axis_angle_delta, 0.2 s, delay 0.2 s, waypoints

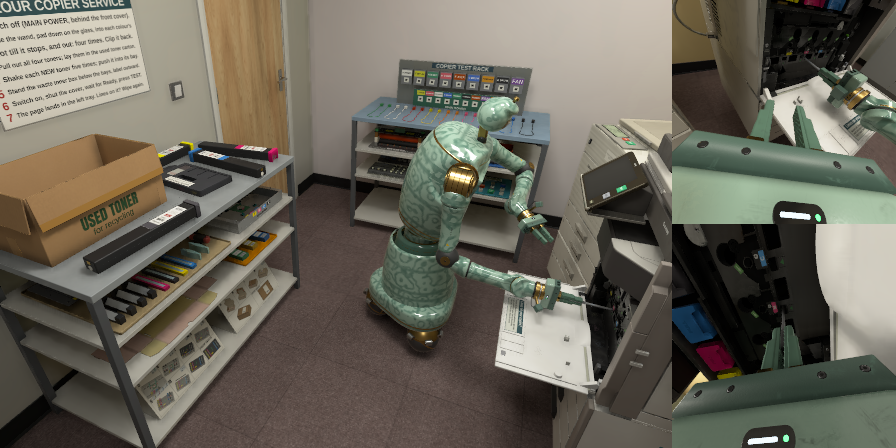R 656 -282 599, 100 1 -2, -2 0 -100, 4. L 529 -9 675, 73 -59 -35, -63 -78 0, 28. Base. Camera 330 -1739 1629, -36 79 -50, 91 41 0

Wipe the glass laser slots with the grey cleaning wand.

right position: -4.1 -0.1 -0.2; rotation: -0.01 0.98 0.20 2.3; gripper: 0.0
left position: 0.0 0.0 0.0
base: 0.0 0.0 0.0
